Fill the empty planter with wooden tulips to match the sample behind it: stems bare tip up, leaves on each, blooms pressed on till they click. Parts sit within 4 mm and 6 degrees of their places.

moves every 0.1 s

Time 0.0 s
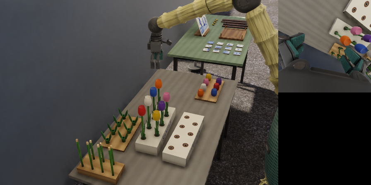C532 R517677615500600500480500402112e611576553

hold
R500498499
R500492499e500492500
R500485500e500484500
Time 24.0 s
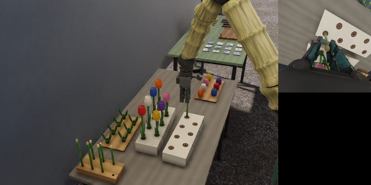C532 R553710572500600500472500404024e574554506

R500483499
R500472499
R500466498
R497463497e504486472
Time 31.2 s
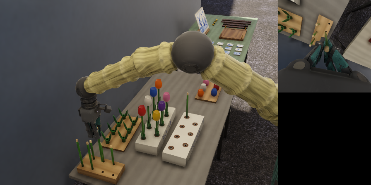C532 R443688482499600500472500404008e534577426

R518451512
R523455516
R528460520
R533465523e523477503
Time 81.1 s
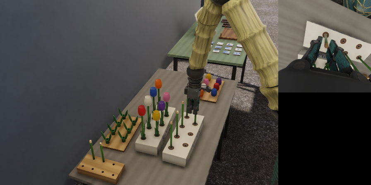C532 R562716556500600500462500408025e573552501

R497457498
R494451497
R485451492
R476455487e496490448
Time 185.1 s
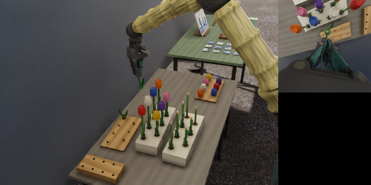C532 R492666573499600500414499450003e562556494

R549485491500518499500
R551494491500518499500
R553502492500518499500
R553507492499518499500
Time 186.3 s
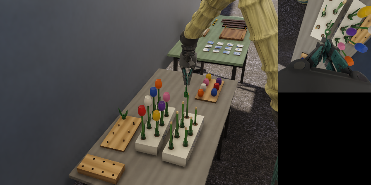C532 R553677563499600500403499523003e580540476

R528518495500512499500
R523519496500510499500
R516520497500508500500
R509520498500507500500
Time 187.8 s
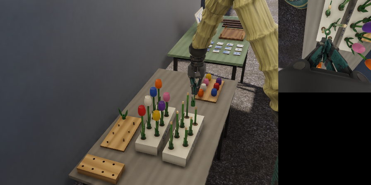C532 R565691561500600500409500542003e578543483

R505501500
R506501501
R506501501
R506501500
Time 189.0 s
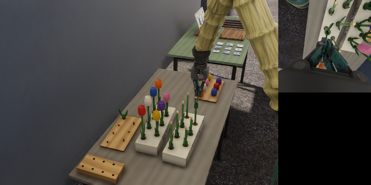C532 R569695562500600500409500542003e579544488

hold
R500500499
hold
hold
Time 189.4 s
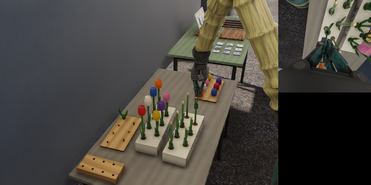C532 R569696562500600500409500541003e579544488

R501504500
R501512500
R500522500
R500530500
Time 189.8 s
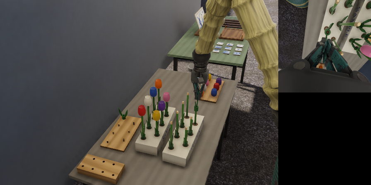C532 R569701562500600500409500541003e579546493

R500535499
R500536499
R500532499
R500527499
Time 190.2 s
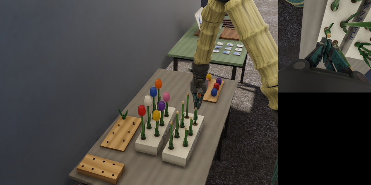C532 R569715562500600499409500541003e576553506

R500519499
R500512499
R500506499
hold
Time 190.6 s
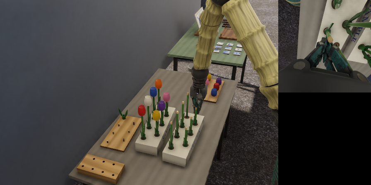C532 R569723562500600500409500541003e576556512

hold
R501499500500500500513
hold
hold
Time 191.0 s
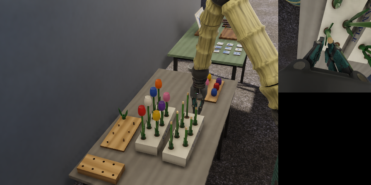C532 R569723562500600500409500541020e576556512

hold
hold
hold
hold
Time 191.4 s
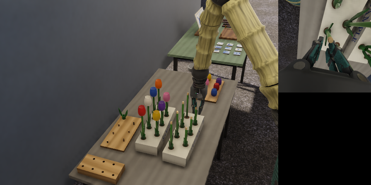C532 R569723562500600500409500541019e576556512

R500492499
R500484499
R500474499501500500500
R499467499501501500500
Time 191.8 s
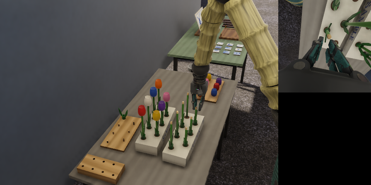C532 R569715562500600500409500541019e577553506

R497458500500505500500
R493453502500509500500
R482455504500512500500
R470461507500515499500
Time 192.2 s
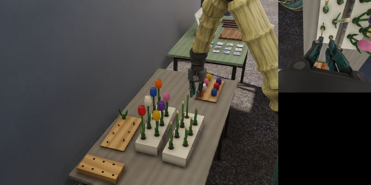C532 R564695563499600501416499554019e575546488

R459471509499516499500
R453479511499516500500
R451485513500517500500
R450488513500517500500
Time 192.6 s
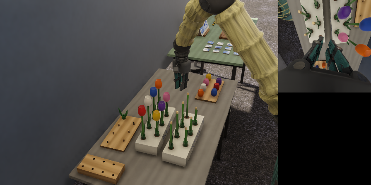C532 R546687568500600500430500571019e560552477

R449489511500516501500
R449490512500516501500
R449491513501517501500
R449493513501517500500
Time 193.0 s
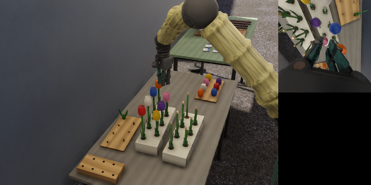C532 R524683573500600500450500586019e546562473

R448496512500516500500e470529499
R448499512500516501500e472531503
R449504513500517501500e474532506
R450509513500517501500e476533509
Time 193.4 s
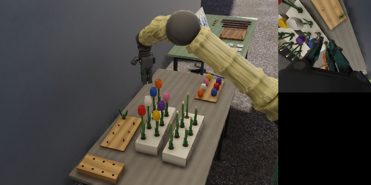C532 R499683579501600500476501597019e533576474

R452515512501516501500e477534511
R455522511501516501500e478537512
R460530510501516501500e479538513
R466536510501516501500e480539514
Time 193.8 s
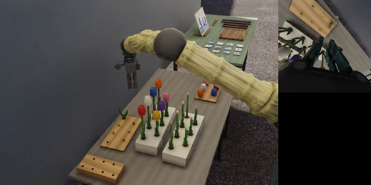C532 R479693584501600500500500600019e523593479

R473542508500516502500e482539513
R479547506500517501500
R486550504501517501500
R492549503501515501500
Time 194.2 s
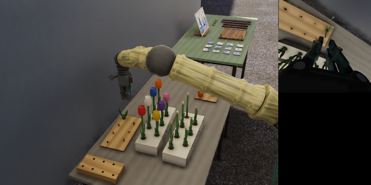C532 R471714586501600500524500597019e516610483

R497541502501513501500
R500531501500509501500
R500520499500505501500
R501512499e497509499
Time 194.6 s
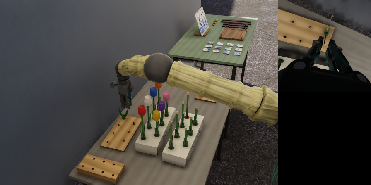C532 R470726587500600500535500593019e513619486

R501506499
hold
hold
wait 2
R500499500
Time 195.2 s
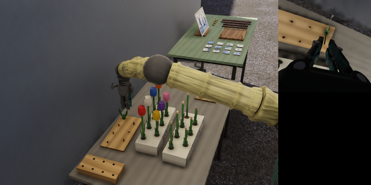C532 R470728587500600500535500594019e513620486

hold
hold
R503503498
R506508497
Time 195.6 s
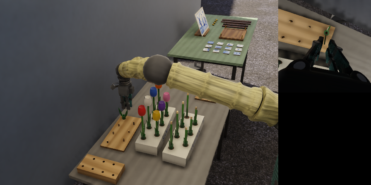C532 R471729586500600500535500594019e513620486

R506512497
R505514498
R503512499
R501509499
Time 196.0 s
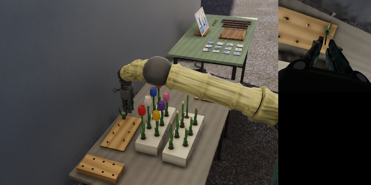C532 R472734586500600500535500594019e512622486

hold
hold
R501499500500500500481
hold
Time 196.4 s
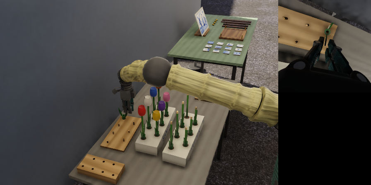C532 R473735586500600500535500594007e512623486

hold
R500499499
hold
hold
hold
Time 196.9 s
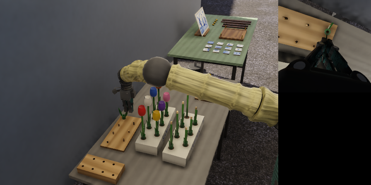C532 R473735586500600500535500594003e512623486

R500491500
R500482499500499500500
R501472499500496500500
R501463499501493500500e504481493
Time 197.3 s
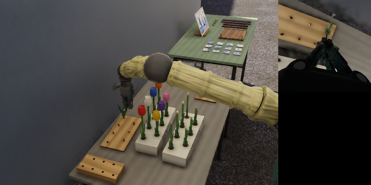C532 R473726586500600500531500595003e513618486

R502454499500489500500
R505448498500484500500
R510445499500482500500
R513445498500482499500e515464493
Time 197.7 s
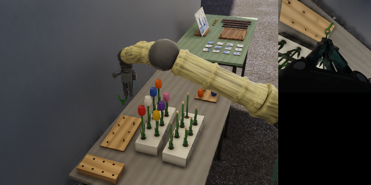C532 R476704586499600500508500600003e518604483

R517447497500482499500e516465492
R521450497500482499500e518463492
R527452497499482500500e521462493
R533455497500482500500e523462493
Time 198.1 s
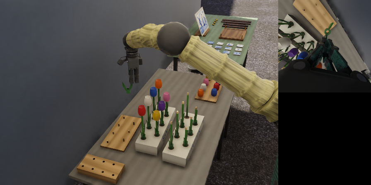C532 R486683585499600500481500598003e526587479

R538460496500483499500
R541464495500482499500
R545470495500482499500
R549475495500482499500
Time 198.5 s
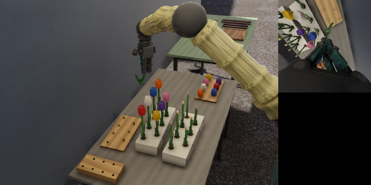C532 R504668583500600501456499590003e539570476

R551480495499482499500
R552483495499482499500e533469497
R554488494500482500500e533471497
R553492494500483500500e534472499
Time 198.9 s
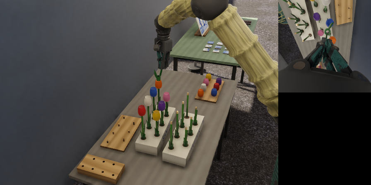C532 R527662580499600500433499574003e554556474

R551495494500484499500
R548499495500484499500
R541505496500486499500
R535510497500488499500
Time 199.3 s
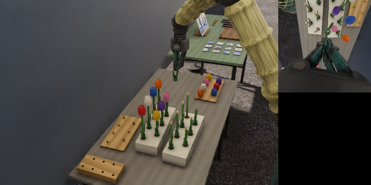C532 R547663579499600500418499558003e568546476

R528517497500489499500
R522523498500489499500
R514527498500490500500
R507526499500492500500
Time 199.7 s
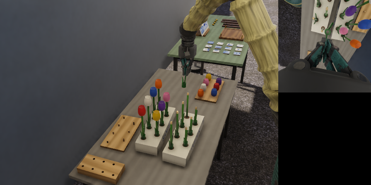C532 R555673578500600500410500544003e575544482

R502521499500495500500
R500514499
hold
R501501499
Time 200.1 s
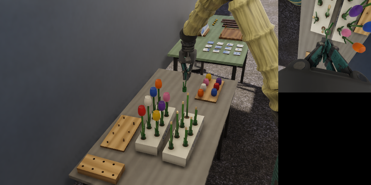C532 R555678578500600500409500541003e575545486

hold
hold
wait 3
R501500500
R503500500
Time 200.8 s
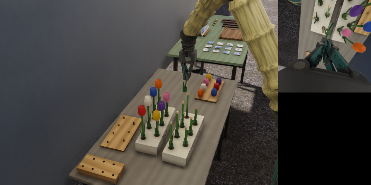C532 R555678578500600500409500541003e575545486

R505501501
R506501501
R506501501
R505501500
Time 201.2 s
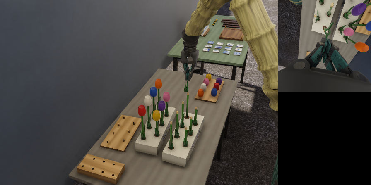C532 R558679578500600500409500541003e576545487

R505502500
R505502501
R504503501
R503504500
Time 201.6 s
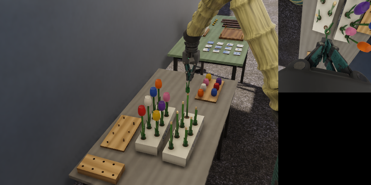C532 R560680579500600500409500541003e577545489

R501505499
R500505499
R500505499
R500505500
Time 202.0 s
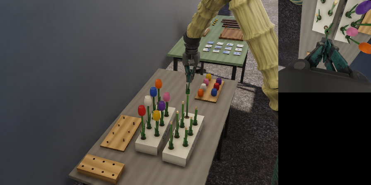C532 R560683579500600500409500541003e577545490

R501503500
hold
R500499499
hold
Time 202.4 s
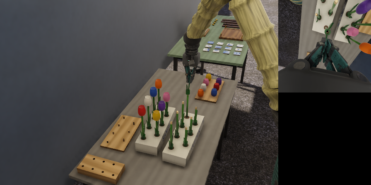C532 R560683579500600500409500541003e577546491

R500500499
R500506499
R500513499
R500522500
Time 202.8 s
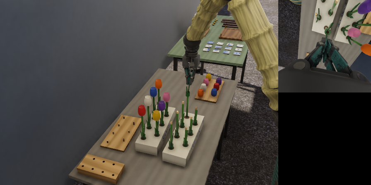C532 R560687579500600500409500541003e576547492

R500530500
R500534500
R500534500
R501533499
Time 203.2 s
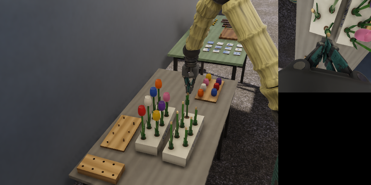C532 R560702579500600500409500541003e573552501

R501533499
R500533499
R500532499
R501528499
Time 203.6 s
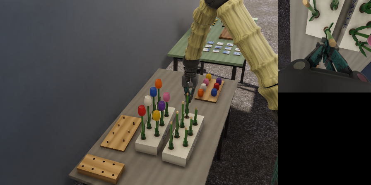C532 R560715579500600500409500541003e571559511

R501521499
R500514499
R500509499
R500504499
